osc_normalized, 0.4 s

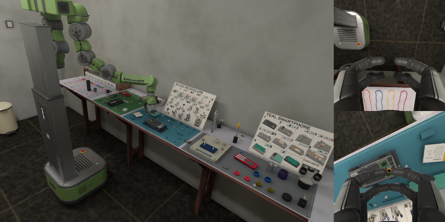R 352 -583 87, 0 0 -100, 37 93 0, 7, tips 18 -11 131, 18 12 131, -18 6 129, -18 -6 129. L 68 543 98, 0 0 -100, -1 100 0, 18, tips 19 17 131, 18 -17 131, -18 -17 131, -18 17 131. Base. Camera -654 -1535 807, 70 55 -45, 64 -76 7

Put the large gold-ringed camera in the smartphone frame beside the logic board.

[0.000, 0.000, 0.000, 0.000, 0.000, 0.000, 1.00, 0.000, 0.000, 0.000, 0.000, 0.000, 0.000, 0.000, 0.000, 0.000, 0.000, 0.000, 0.000, 0.000, 0.000, 0.000, 0.000, 0.000, 0.000, 0.72, 0.000, 0.000, 0.000, 0.000, 0.000, 0.000, 0.000, 0.000, 0.000, 0.000, 0.000, 0.000, -0.020, 0.094, 0.000]
